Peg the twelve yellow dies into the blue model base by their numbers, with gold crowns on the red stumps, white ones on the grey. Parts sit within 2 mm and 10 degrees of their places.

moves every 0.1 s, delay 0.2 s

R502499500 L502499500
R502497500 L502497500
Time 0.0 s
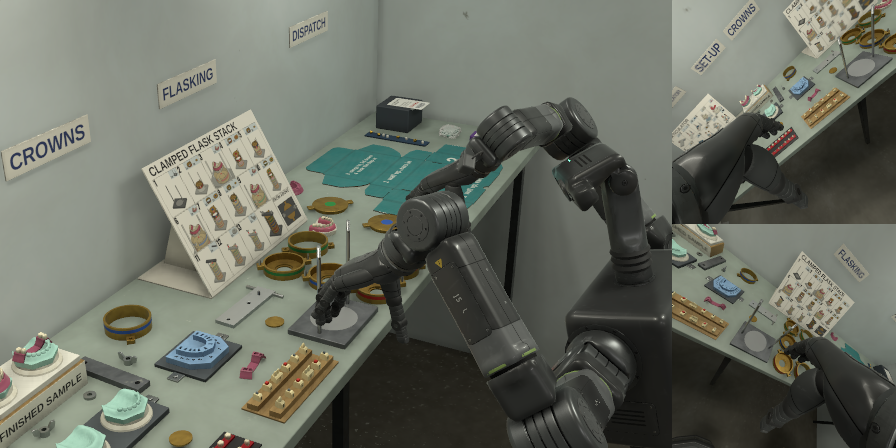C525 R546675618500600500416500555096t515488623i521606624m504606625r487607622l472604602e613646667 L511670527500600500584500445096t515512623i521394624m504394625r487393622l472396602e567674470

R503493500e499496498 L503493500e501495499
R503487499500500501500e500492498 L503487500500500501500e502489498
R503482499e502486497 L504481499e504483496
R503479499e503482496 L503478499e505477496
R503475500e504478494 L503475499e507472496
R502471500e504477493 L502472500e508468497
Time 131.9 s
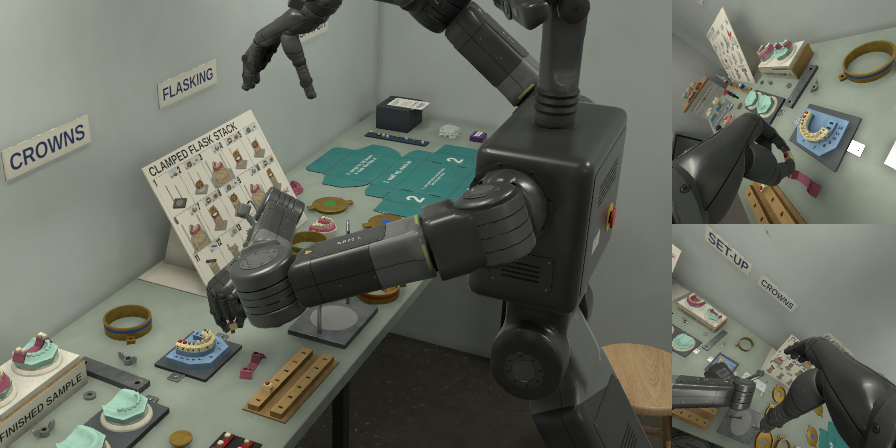C525 R477608609500600501411500545096t515488623i521606624m504606625r487607622l472604602e546581658 L452713598504600496579499561003t515467624i516442626m506455562r490457556l478459551e477659535

L471503522500479500500e515493553
L480511515500487500500
L487516508500494501500
L495514502
L498508500
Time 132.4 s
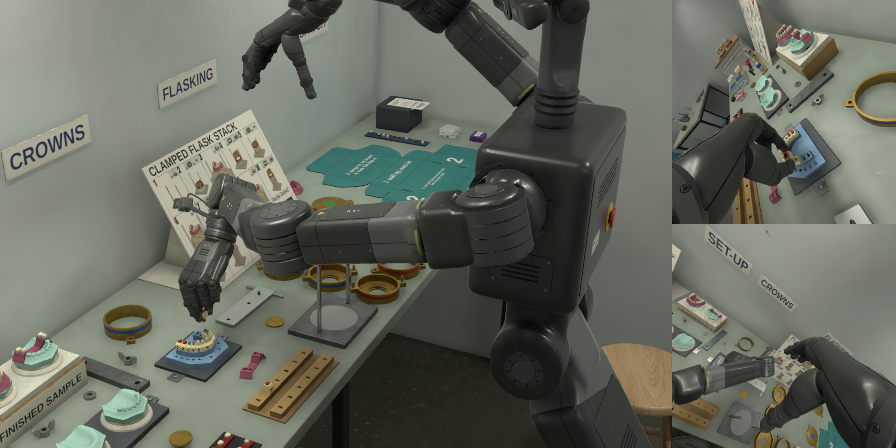C525 R477608610500600500411500545096t515488623i521606624m504606625r487607622l472604602e547581658 L439716609507600496552500586003t515467624i516442626m506455562r490457556l478459551e482652561

L500503499
hold
hold
hold
hold
hold
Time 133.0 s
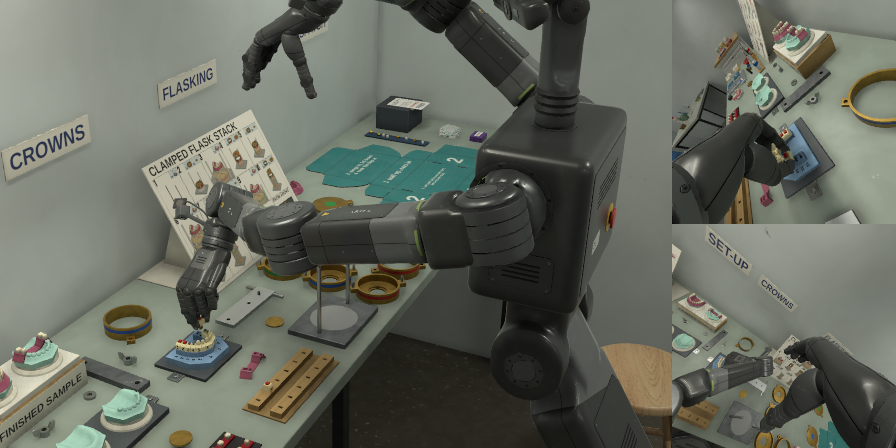C525 R477608609500600500411500545096t515488623i521606624m504606625r487607622l472604602e547581658 L437719609506600496551500586003t515467624i516442626m506455562r490457556l478459551e484654565

L502499499
hold
L501499499
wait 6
L502500500498498501500
L503502500496497502500
L503503500
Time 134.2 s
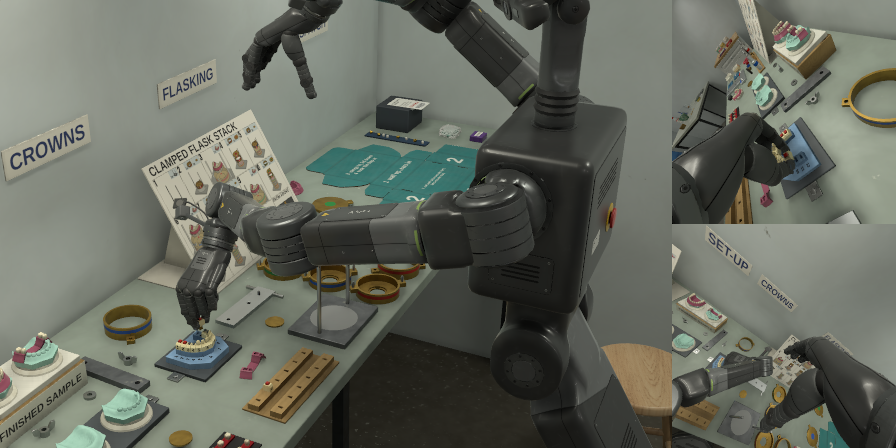C525 R477608609500600500411500545096t515488623i521606624m504606625r487607622l472604602e547581658 L437719609506600496551500586003t515467624i516442626m506455562r490457556l478459551e484654564

L502503500
L501503499
L501504500
L501504499500500501500
L502503500501500502500
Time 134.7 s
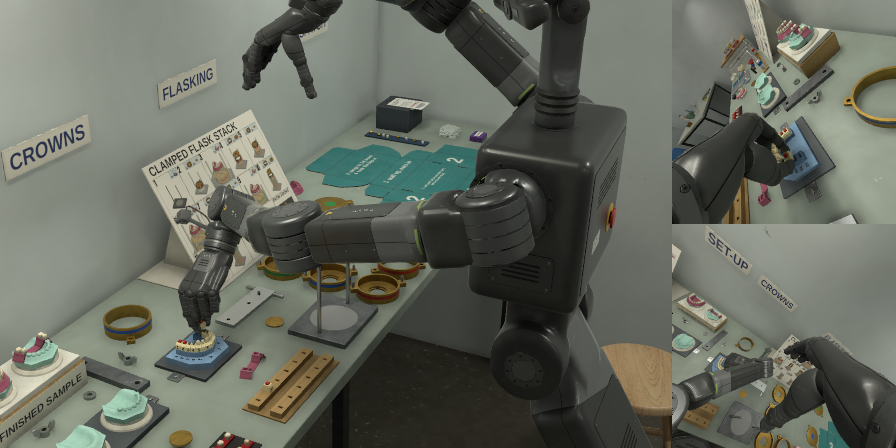C525 R477608609500600500411500545096t515488623i521606624m504606625r487607622l472604602e547581658 L438721609505600493549504587003t515467624i516442626m506455562r490457556l478459551e486655568

L502502499
hold
L501499499
hold
hold
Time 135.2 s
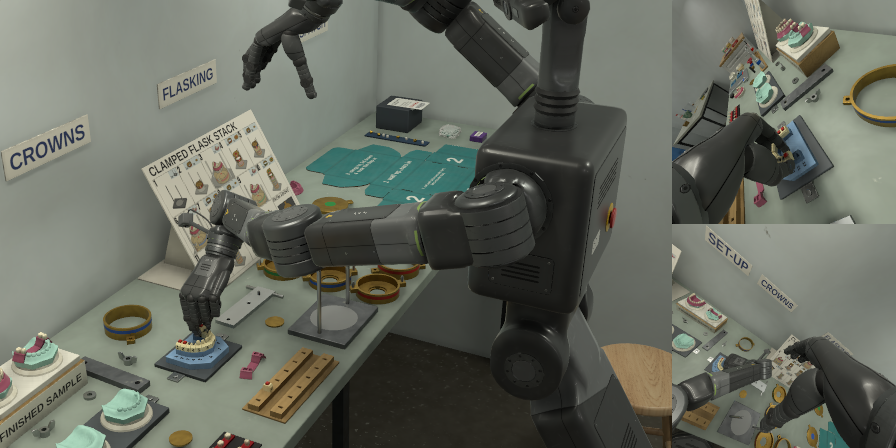C525 R477608609500600500411500545096t515488623i521606624m504606625r487607622l472604602e547581658 L438723609503600494549504587003t515467624i516442626m506455562r490457556l478459551e486657567

L502500499501500502500
L503502499502500504500
L502504499502499504500
L502503499
L501501499500500501500
hold
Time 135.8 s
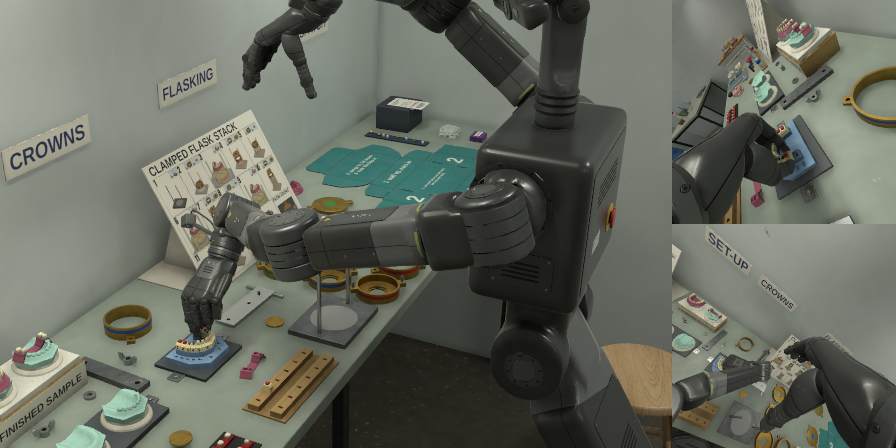C525 R477608609500600500411500545096t515488623i521606624m504606625r487607622l472604602e547581658 L438724609499600496548504587003t515467624i516442626m506455562r490457556l478459551e485658565

L501499500
hold
hold
Lt501494498i501506498
Lt500501500i500501500
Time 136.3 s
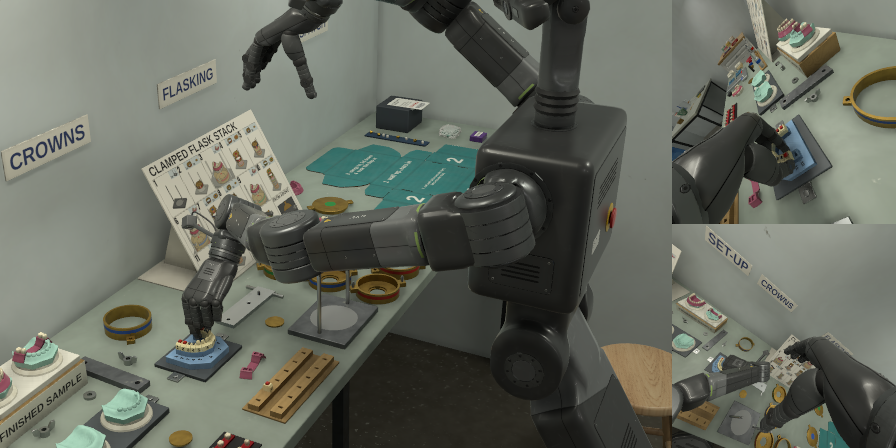C525 R477608609500600500411500545096t515488623i521606624m504606625r487607622l472604602e547581658 L438724609498600496548504587003t515467624i516442626m506455562r490457556l478459551e485658565

Li500499500
Lt500501500i500498500
Lt500502500i500498500
Lt500503500i499497500
Lt500504500i499495500m500501504r500501504l500500502
Lt500502500l500501503
Lm500501508r500502507l501503504
Lm500500505r500500504l501502505
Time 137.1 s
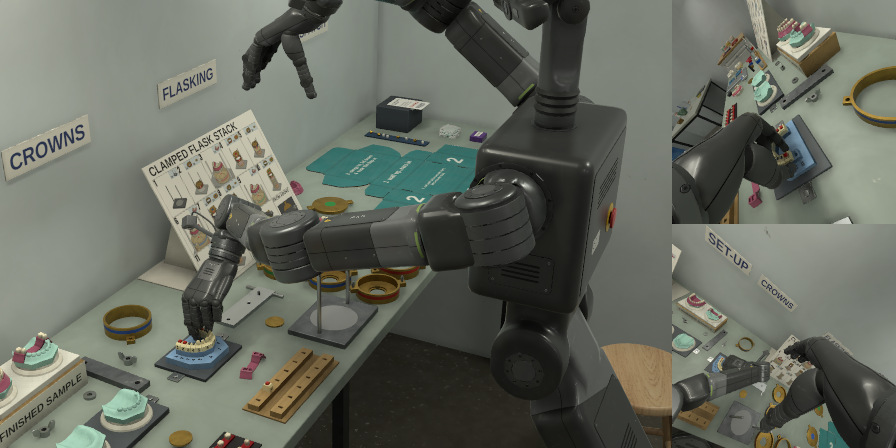C525 R477608609500600500411500545096t515488623i521606624m504606625r487607622l472604602e547581658 L438725609498600496548504587010t515472624i515436626m506455564r490458558l478459552e485658565

Lm500500504r500499503l500500503
Lm500500502r500500502l500500503
Lm500500502r500500502
Lm500500502l501501502
L501495499m500500502r500501501
L501490499m500500502r500501501
